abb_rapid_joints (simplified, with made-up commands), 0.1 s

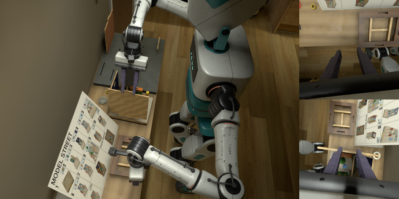R joints 106 14 -88 97 105 -73 4, 414 85 246, 6 34 -94, 98 -18 0, 39. L joints 102 88 -95 113 93 -96 25, 360 440 158, 0 0 -100, 0 -100 0, 45. Torso joints 357. Base. Camera 360 806 1207, -3 -57 -82, -100 -3 6
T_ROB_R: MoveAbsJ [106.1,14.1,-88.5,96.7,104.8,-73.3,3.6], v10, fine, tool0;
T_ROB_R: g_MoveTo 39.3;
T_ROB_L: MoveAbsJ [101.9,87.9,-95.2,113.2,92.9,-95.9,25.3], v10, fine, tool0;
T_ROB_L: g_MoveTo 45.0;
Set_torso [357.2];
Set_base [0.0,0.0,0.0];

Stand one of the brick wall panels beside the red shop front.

T_ROB_R: MoveAbsJ [105.3,15.5,-89.0,98.1,104.0,-72.9,3.5], v100, fine, tool0;
T_ROB_R: g_MoveTo 29.5;
